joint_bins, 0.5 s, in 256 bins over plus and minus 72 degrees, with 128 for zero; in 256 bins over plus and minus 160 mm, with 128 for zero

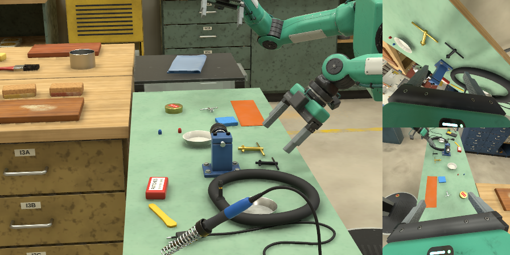R joints 69 33 -35 101 -78 89 -45, 577 -87 1111, 2 78 -63, 94 20 27, 110. L joints 73 112 -80 139 -121 48 -102, 422 499 933, 67 9 -73, -47 82 -34, 90. Torso joints 539. Camera 511 1952 1468, 8 -94 -34, -100 -8 -2

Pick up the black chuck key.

128 128 128 128 128 128 128 255 119 123 127 129 117 128 104 209 128
